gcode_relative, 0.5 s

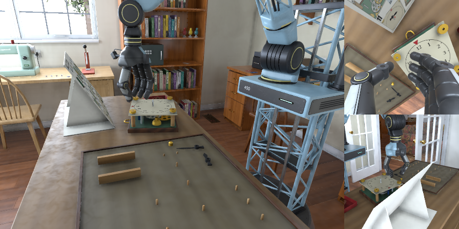R 677 -115 151, 1 0 -100, -85 -52 -1, 37, tips 0 -31 176, 30 28 178, 0 29 178, -30 29 178. Base. Camera 912 663 396, -42 -83 -38, -90 45 2

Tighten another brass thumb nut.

G91 G1 X-32.2 Y-13.5 Z4.1 A0.0 B0.3 C47.8 S36.6
